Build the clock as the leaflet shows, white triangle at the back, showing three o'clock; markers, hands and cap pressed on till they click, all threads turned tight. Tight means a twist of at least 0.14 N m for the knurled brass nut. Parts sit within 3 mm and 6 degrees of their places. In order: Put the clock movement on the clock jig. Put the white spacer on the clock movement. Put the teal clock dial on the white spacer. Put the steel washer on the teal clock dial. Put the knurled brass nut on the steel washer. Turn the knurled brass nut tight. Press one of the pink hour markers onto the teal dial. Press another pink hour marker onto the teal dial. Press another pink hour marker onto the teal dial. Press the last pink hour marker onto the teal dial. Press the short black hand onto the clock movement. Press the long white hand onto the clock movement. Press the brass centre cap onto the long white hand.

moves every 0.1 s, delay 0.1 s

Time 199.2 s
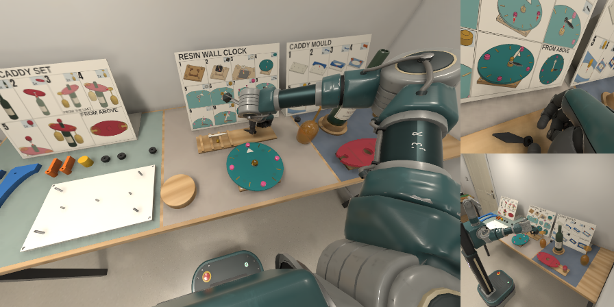C553 R527617368500600500559500581010t518529607i518565608m506543574r490540566l479539559e581537313 E486553

R499503499
R499507499
R499510499
R499510499
R499508498
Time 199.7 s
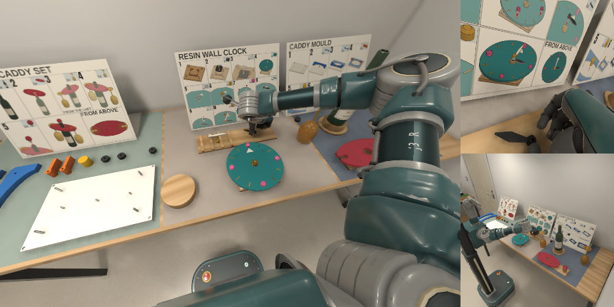C553 R527619368500600500559500581010t518529607i518565608m506543574r490540566l479539559e580538313 E486553

R500505498
R500502499
hold
hold
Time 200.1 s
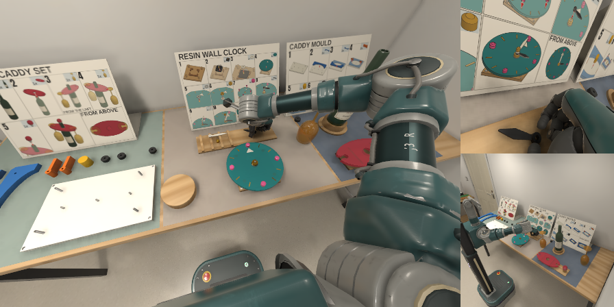C553 R527622368500600500559500581010t518529607i518565608m506543574r490540566l479539559e580540314 E486553

Rt500502500i500497500
Rt500504500i501495500
hold
Rt500503500i501495500
Rt500502500i500495500
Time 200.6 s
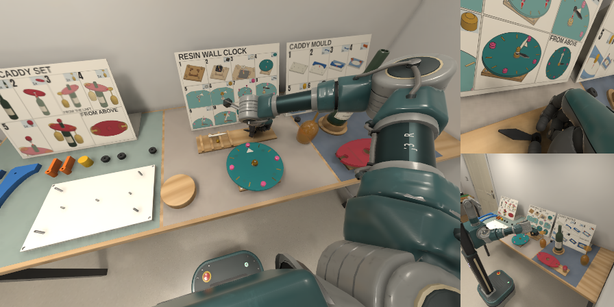C553 R527622368500600500559500581005t518532607i519561608m506543574r490540566l479539559e580540314 E486553

R499500499t500502500i500495500
Ri499500500
Rt500500499i500498499
Rt500502497i501496497m500500497r500500497l501501498
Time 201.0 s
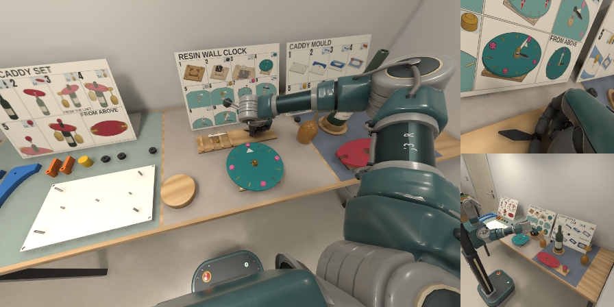C553 R527622368500600500559500581002t518534607i518558608m506543574r490540566l479539559e580540314 E486553

Rt500503498i501494497
Rt500505498i501494497m500500497r500500497l501500497
Rm500500497r500500497l500500498
R499499499m500500497r500500497l500500498
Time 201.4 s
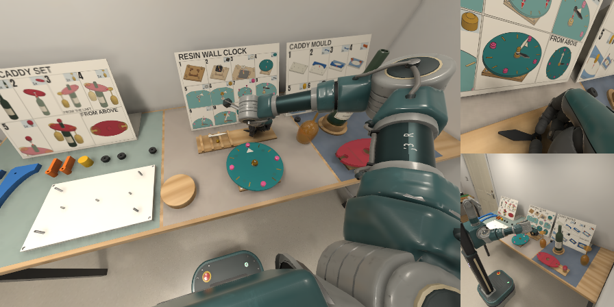C553 R527622368500600500559500581001t518534606i518557608m506543571r490540563l479539557e580540314 E486553

Rm500500497r500500497l500500498
hold
Rm500500497r500501497l501501498
hold
R500497498m500500497l500501498
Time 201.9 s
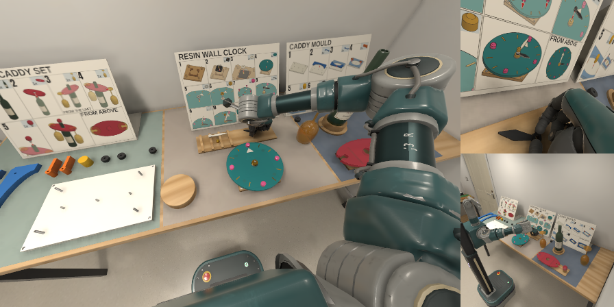C553 R527622368500600500559500581001t517534606i518558608m506543567r490540560l479540554e580540314 E486553

R500487497500501500500m500500497r500501498l500500498
R499478495500503500500
R498480493500510500500t501505498m500501498l500501499e496489500
R498488490500516500500m500502499r499501499
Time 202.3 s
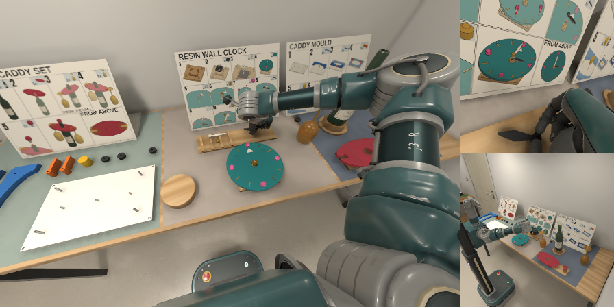C553 R527617368500600500560500580001t517534606i518557608m506544563r490541557l479540552e581538313 E486553

R497493489500519500500
R497495488500520500500
R498495487500520500500
R498495486500520499500
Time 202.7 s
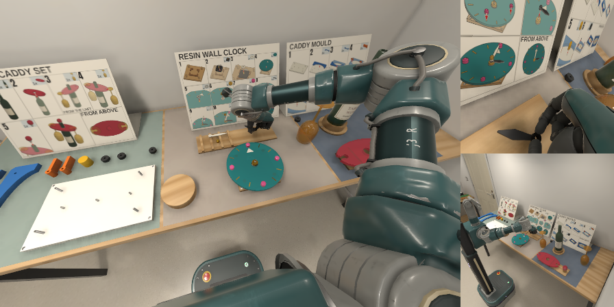C553 R526614364500600500579500562002t518534606i518557608m506545562r490542556l478542551e576536315 E486553

R498495487500520499500
R497495487500519500500
R497495487500519500500
R498495487500519500500
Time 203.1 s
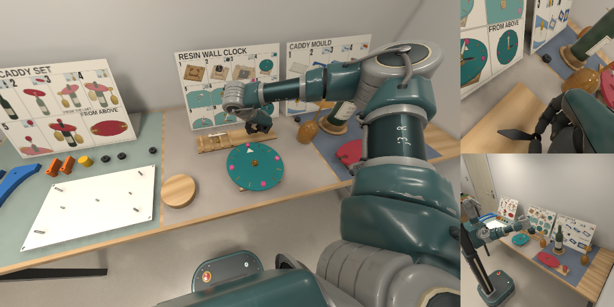C553 R526612358500600500593500537002t518534606i518557608m506545562r490542556l478542551e572536317 E486553

R498495487500520500500
R498495487500520500500e492499503
R498495487499520500500e489490502
R497494487499519500500e490488501
